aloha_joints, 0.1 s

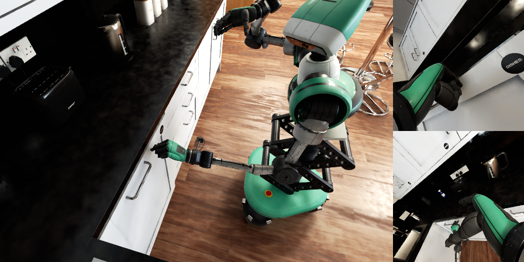R joints 90 25 -32 128 56 -84 117, 437 55 1213, 11 94 -31, 99 -12 -3, 96, tips 15 -12 123, 21 106 124, 4 106 125, -13 107 122, -28 104 102. L joints 16 16 9 95 48 6 -34, 662 385 818, 90 18 -39, -38 -8 -92, 0, tips 21 -44 80, 16 -55 126, 6 -44 75, -10 -40 66, -22 -39 59. Torso joints 150. Camera 334 908 1610, 18 -64 -75, -96 -27 0
[0.283, 0.271, 0.164, 1.654, 0.844, 0.112, -0.592, 0.00, 0.021, -0.044, 0.080, 0.016, -0.055, 0.126, 0.006, -0.044, 0.075, -0.010, -0.040, 0.066, -0.022, -0.039, 0.059, 1.573, 0.441, -0.565, 2.241, 0.984, -1.467, 2.046, 1.00, 0.015, -0.012, 0.123, 0.021, 0.106, 0.124, 0.004, 0.106, 0.125, -0.013, 0.107, 0.122, -0.028, 0.104, 0.102, 0.150]

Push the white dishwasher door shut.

[0.322, 0.276, 0.151, 1.611, 0.840, 0.115, -0.590, 0.00, 0.021, -0.044, 0.080, 0.017, -0.050, 0.125, 0.006, -0.044, 0.075, -0.010, -0.040, 0.066, -0.022, -0.039, 0.059, 1.572, 0.441, -0.566, 2.238, 0.984, -1.465, 2.044, 1.00, 0.015, -0.012, 0.123, 0.021, 0.106, 0.124, 0.004, 0.106, 0.125, -0.013, 0.107, 0.122, -0.028, 0.104, 0.102, 0.149]
